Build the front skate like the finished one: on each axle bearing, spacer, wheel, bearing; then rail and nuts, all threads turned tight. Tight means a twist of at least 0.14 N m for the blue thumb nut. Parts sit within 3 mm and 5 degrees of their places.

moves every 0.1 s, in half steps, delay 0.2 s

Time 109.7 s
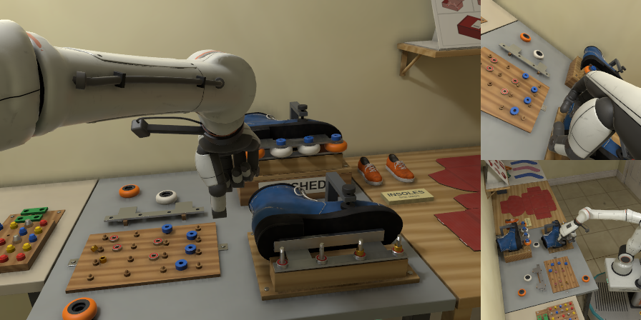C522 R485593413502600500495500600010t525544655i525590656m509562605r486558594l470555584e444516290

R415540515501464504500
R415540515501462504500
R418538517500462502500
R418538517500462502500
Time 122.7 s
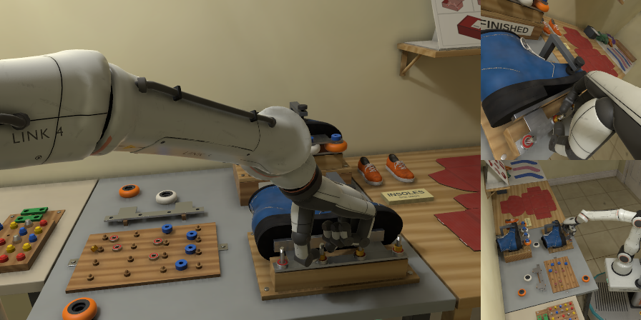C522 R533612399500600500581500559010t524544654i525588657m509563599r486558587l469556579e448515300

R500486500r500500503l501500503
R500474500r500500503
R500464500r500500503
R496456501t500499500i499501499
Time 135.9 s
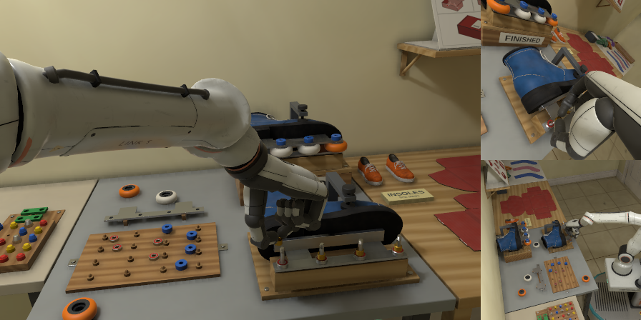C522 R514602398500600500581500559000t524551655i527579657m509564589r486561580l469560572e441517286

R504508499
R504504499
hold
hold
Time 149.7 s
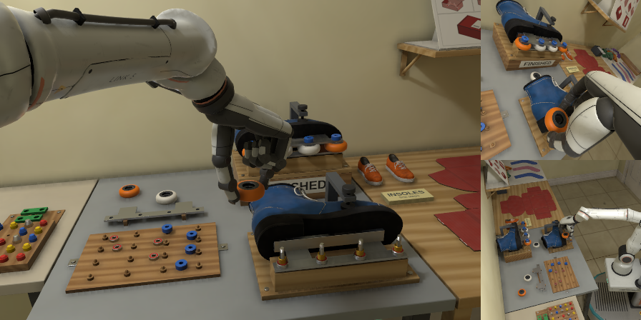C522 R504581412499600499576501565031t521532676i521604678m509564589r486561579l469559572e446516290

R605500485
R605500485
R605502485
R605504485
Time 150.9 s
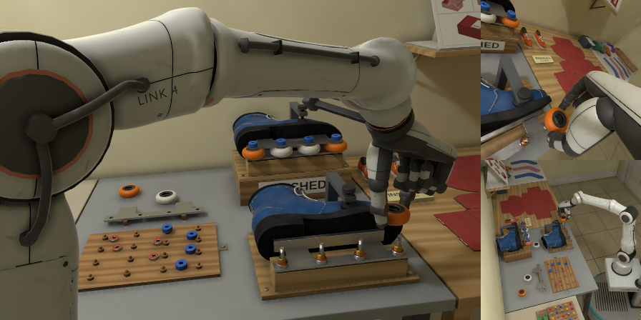C522 R565593404499600499576501565031t521532676i521604678m509564589r486561579l469559572e464517314

R498536500
R498530500
R498526498
R498524498
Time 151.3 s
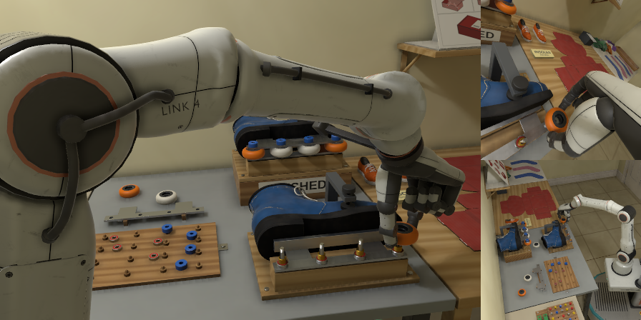C522 R568603404500600499576501565031t521532676i521604678m509564589r486561579l469559572e467518316

R498520500
R498518500
R500510498
R500510498
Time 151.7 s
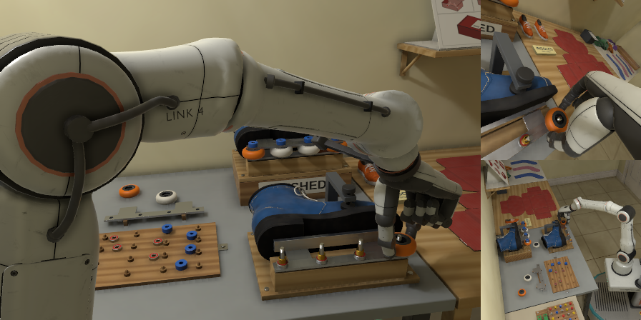C522 R568608404500600499576500565031t521531676i521604678m509564589r486561579l469559572e468518317

hold
hold
R500498500
hold
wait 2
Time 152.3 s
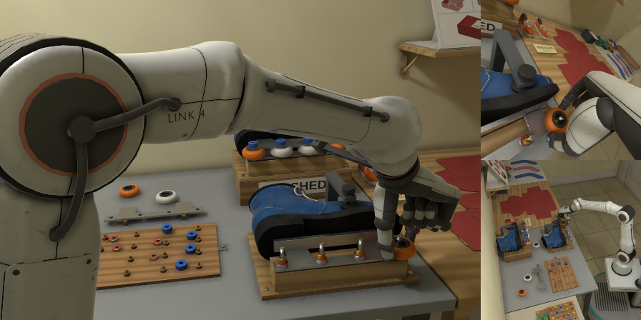C522 R568609404500600499576500565031t521531676i522603678m509564589r486561579l469559572e468518317

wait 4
Rt502522495i502479495
Rt501506499i501494499
Rt500499500i500501500
Ri500501500
Rt500499500i500502500r501500500l499500500
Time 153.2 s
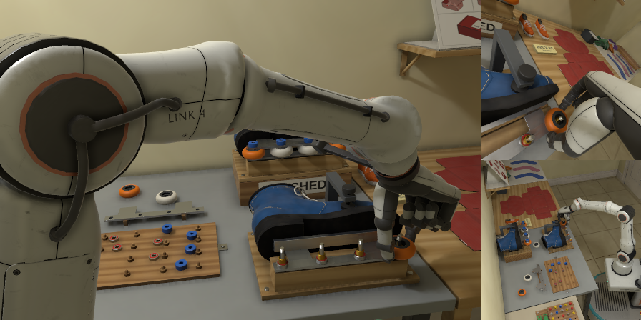C522 R568609404500600499576500565033t522530676i522604678m509564589r486561579l469559572e468518317

Rt500498500i500502500
Rt500497500i500504500
Rt500497500i500502500r499500500l501500500
Rt500497500i500501500m500499503r499499502l501500502
Rm500499508r499499505l502497507
R498496498m500500510r500498505l501498505
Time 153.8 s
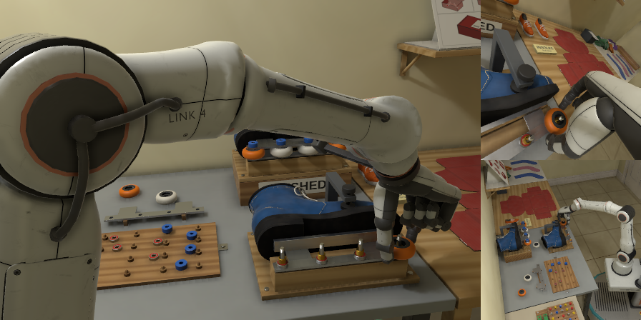C522 R568609404500600499576500565039t522526677i521609678m509564589r487561579l468559572e468518317

R498482498m500500509r500498509l501498507
R500466498m500500508r500499505l501499506
R500450498m500499506r499501505l501499506
R496440499t499497500i500503500r500500503l500500503
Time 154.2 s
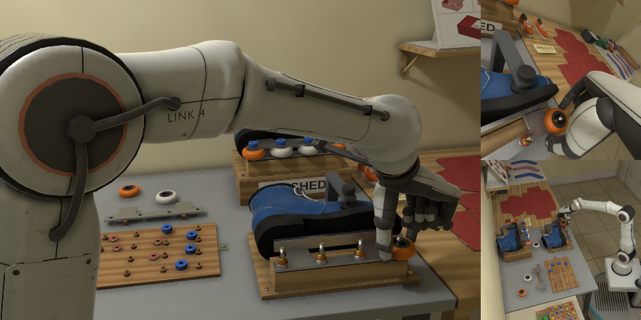C522 R568608404500600499576500565040t522524677i521609678m509563599r486559586l469557578e468518317

R482432499t499492500i500508500m500500502l500500502
R467428500i500507500r500499502
R449422499500502500500t500495500r500499502
R435420500
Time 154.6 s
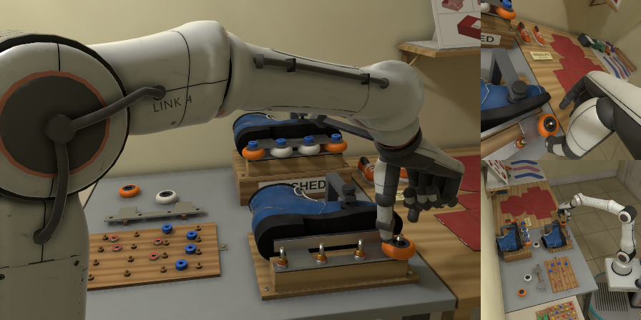C522 R567596404500600500576500564044t521521677i521612678m509562605r486558592l469556584e465517314

R422424498500502502500
R414438497500502502500
R404460499498502502500
R394478499498502502500
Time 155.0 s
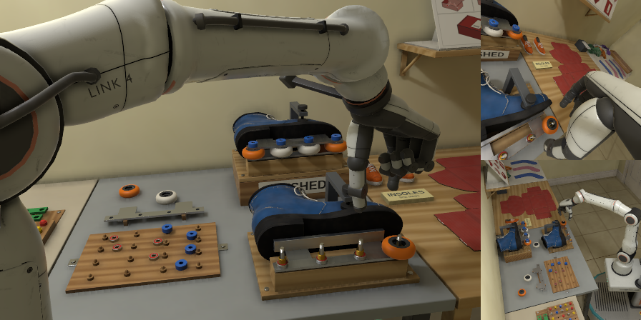C522 R554580403501600500578499563051t521517677i521616678m509562605r486557594l469556585e456515308

R390492500498502502500
R390498498498502502500
R390500498
R392500499498502502500
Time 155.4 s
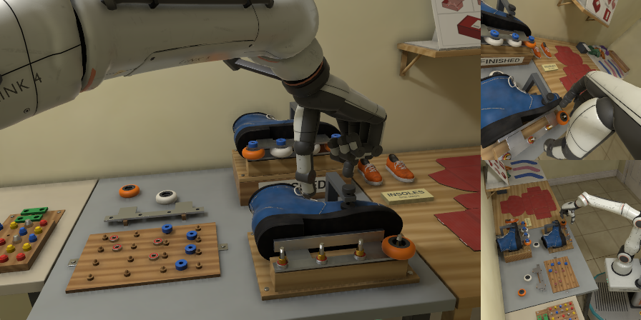C522 R532574403501600500579499561051t521517677i521616678m509562605r486557594l469556585e446515297

R391502502
R393504505499502504500
R401504524
R412508551
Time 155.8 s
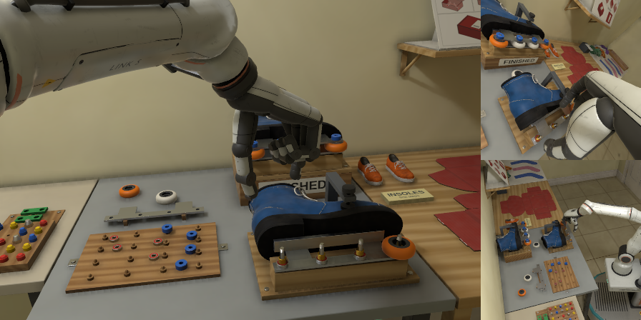C522 R509574403502600500580498560051t521517677i521616678m509562605r486557594l469556585e443517285

R430522574498502502500
R444532585
R451540590499502504500
R451542590
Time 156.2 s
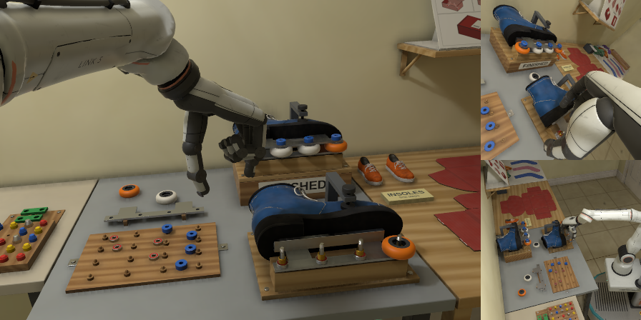C522 R490575412502600500581498558051t521517677i521616678m509562605r486557594l469556585e448517287

R453544588
R453542588502502502500
R453542590
R451542588502502502500
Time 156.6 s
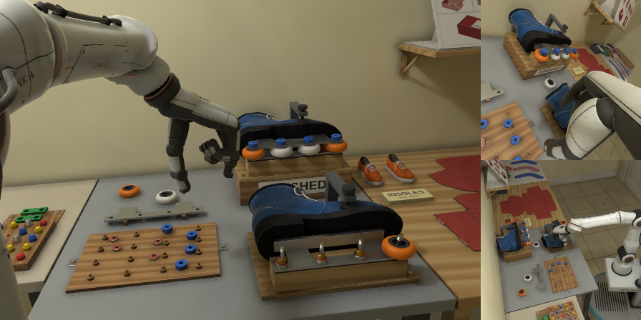C522 R480584431501600499582500557051t521517677i521616678m509562605r486557594l469556585e451515306

R453542588502502502500
R453542588
R453542588502502502500
R453542588
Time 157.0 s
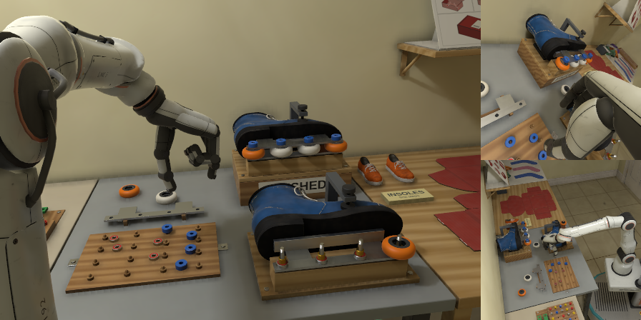C522 R470592450500600499583500555051t521517677i521616678m509562605r486557594l469556585e450518326

R453540588502502500500
R454540585502502500500
R454540585
R456540585504502501500
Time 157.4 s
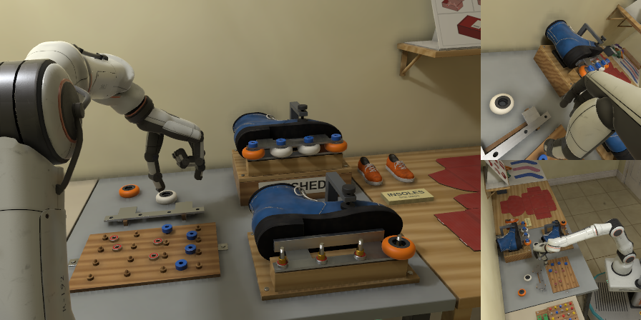C522 R459601470500600498584501554051t521517677i521616678m509562605r486557594l469556585e446527346

R459536577
R463534566502502502500
R476532549
R486530533
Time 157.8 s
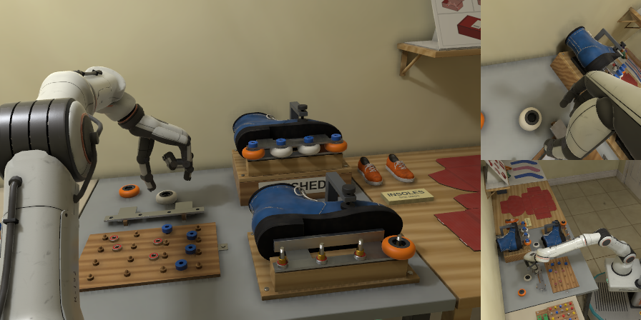C522 R449610488500600499585500552051t521517677i521616678m509562605r486557594l469556585e440541365

R493516516
hold
hold
hold
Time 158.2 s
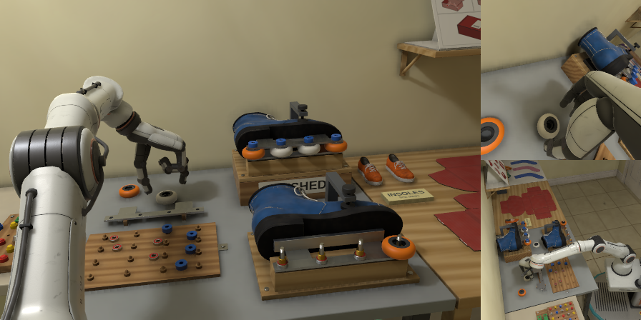C522 R445616496500600499586501551051t521517677i521616678m509562605r486557594l469556585e438551373

R499518496
R497536496
R499538496
R502528498
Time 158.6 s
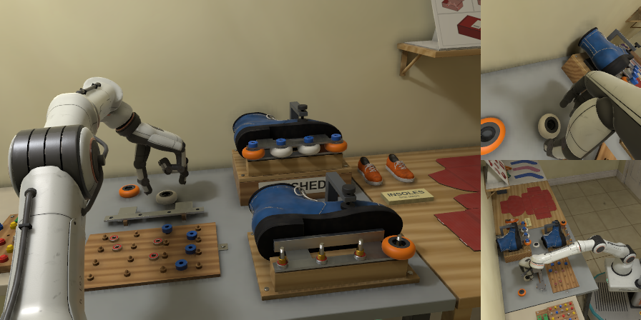C522 R445617495500600499586500552051t521517677i521616678m509562605r486557594l469556585e438550372

R502520498
R502514498
hold
R502502498
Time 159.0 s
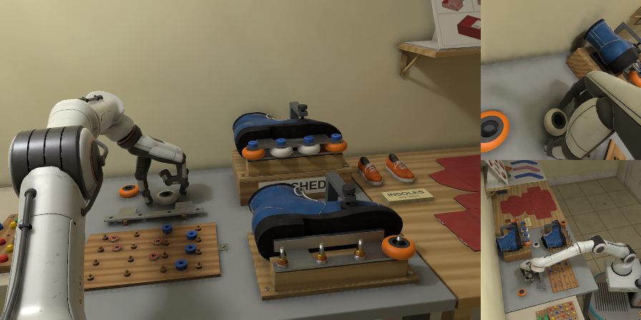C522 R445624495500600499586500552051t521517677i521616678m509562605r486557594l469556585e438551373

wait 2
Rt500507500i500495500
hold
Rt500507500
Rt500505500i500495500
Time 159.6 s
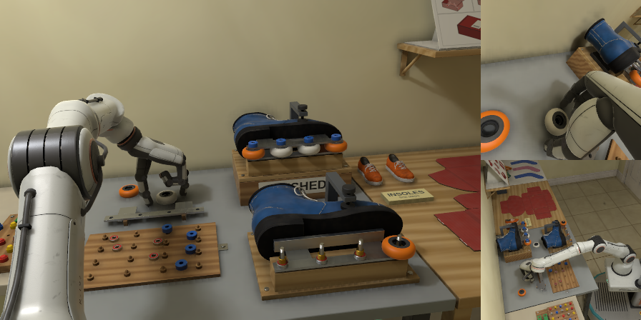C522 R445625495500600500586500552050t521517677i521615678m509562605r486557594l469556585e438550373

hold
Rt500504500i500495500
Rt500504500i500495500
Rt500504500
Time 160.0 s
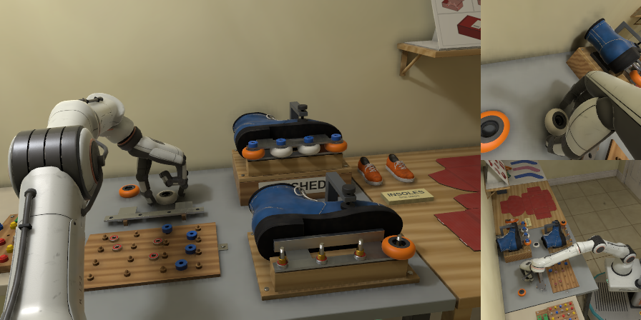C522 R445625496500600500586500552041t521524677i521610678m509562605r486557594l469556585e438550373

Rt500505500i500496500
Rt500505500i500495500
Rt500505500
Rt500501500i500495500
Rt501511498i501490499m500500499r500500499l501500499
Rt502522495i503479496m500499495r500500496l501500496
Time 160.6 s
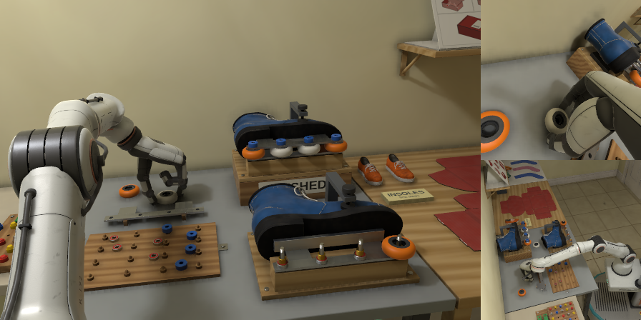C522 R445625496500600500586500552034t521529677i521605678m509562605r486557594l469556585e438550373

Rt503532491i504470492
Rt503530492i504470492m500500495r500500496l501501496
Rt503530492i505468492m500500495r500500496l501501496
Ri504469492r500500496
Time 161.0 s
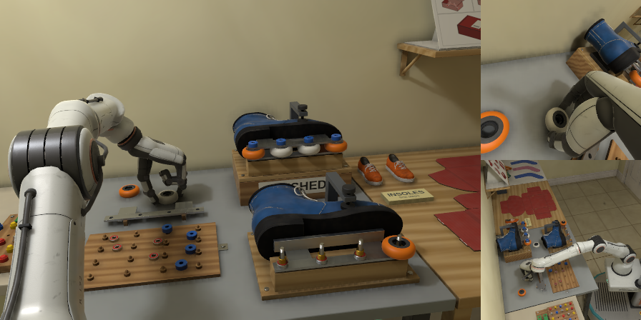C522 R445625496500600500586500552029t521532676i521604678m509561601r486557590l470556581e438550373

Rm500500496r500501496l500501497
Rm500500496r500501496l500501497
hold
R501500496m500500496r499501496l500501497
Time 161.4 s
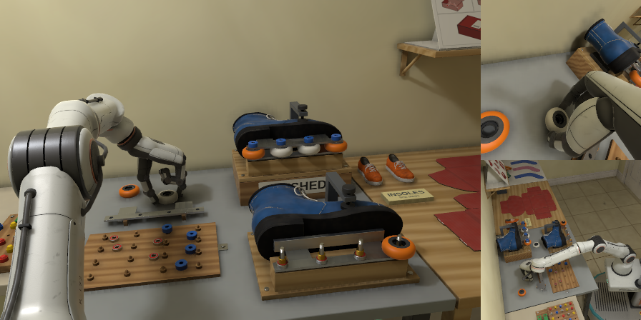C522 R445625496500600500586500552029t521532676i521604678m509562595r486558585l470557577e438550373

R501494496
R504478489m500501497r499501497l500501497
R512458476i505468492m500502498r500502498
R523438459500498500500
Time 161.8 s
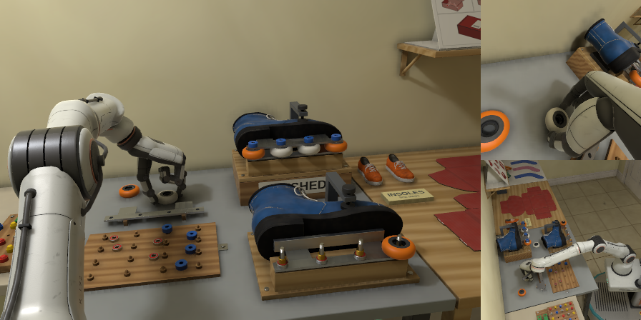C522 R445624495500600500586500552030t521532676i521604678m509562591r486558581l469559574e438550373

R531428446
R535424437500498500500
R537424432500498500500
R539424432498498500500
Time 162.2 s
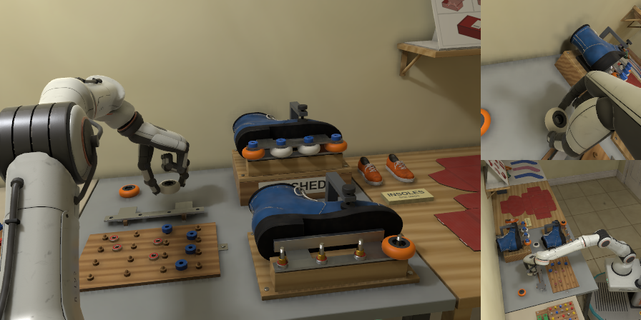C522 R450611486500600500585500553030t521532676i522604678m509564589r486560579l469559572e440540364

R539422432498498500500
R539422432498498500500
R538422430498496498500
R538424430
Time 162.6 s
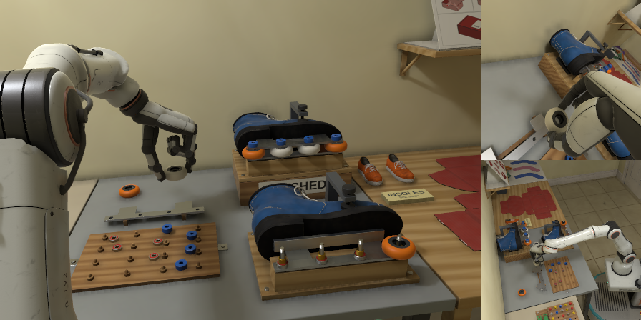C522 R459593470500600501584500554030t521532676i522604678m509564589r486560579l469559572e446526344

R538426430498498500500
R543436423498498500500
R546452416
R551468410498498498500
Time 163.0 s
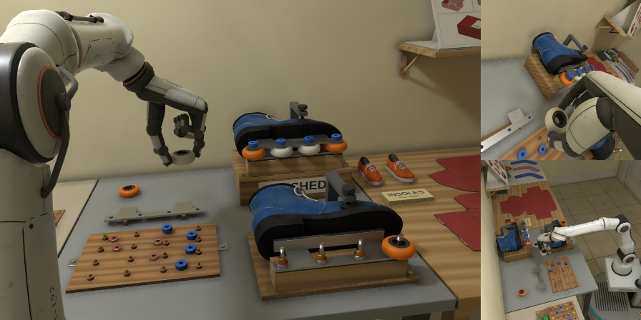C522 R466580457500600501583500556030t521532676i522604678m509564589r486560579l469559572e448520333

R552484407
R552494405498498500500
R552498405498496500500
R552498405
